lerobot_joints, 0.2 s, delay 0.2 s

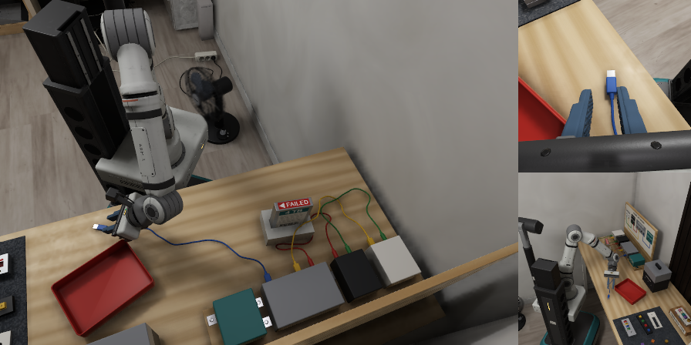R joints 59 9 130 -46 70 -41, 91 -348 65, -72 -12 -68, -17 98 1, 26. Torso joints 274. Base. Camera 499 -635 940, -7 55 -84, 96 26 9
{"j1.pos": 59.2, "j2.pos": 9.3, "j3.pos": 129.7, "j4.pos": -46.4, "j5.pos": 70.1, "j6.pos": -41.2, "grip.pos": 23, "t1.pos": 273.7, "forward.pos": 0.0, "left.pos": 0.0, "turn_left.pos": 0.0}

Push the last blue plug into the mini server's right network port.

{"j1.pos": 60.5, "j2.pos": 9.7, "j3.pos": 129.9, "j4.pos": -46.3, "j5.pos": 69.5, "j6.pos": -39.9, "grip.pos": 23, "t1.pos": 273.7, "forward.pos": 0.0, "left.pos": 0.0, "turn_left.pos": 0.0}
